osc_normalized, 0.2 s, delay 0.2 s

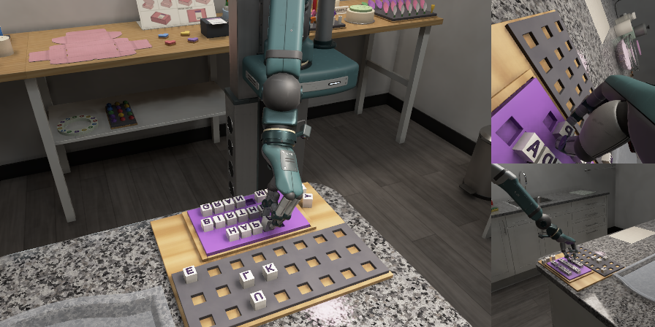R 574 -249 43, -2 -38 -93, 100 5 -4, 7, tips 15 31 124, 16 61 126, 7 44 68. Base. Camera 1143 -484 561, -80 26 -54, 31 95 0

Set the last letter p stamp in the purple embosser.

[0.005, -0.013, -0.011, 0.026, 0.042, -0.010, 1.00, 0.000, 0.000, 0.000, 0.000, 0.000, 0.000, 0.000, 0.000, 0.000, 0.000, 0.000, 0.000]
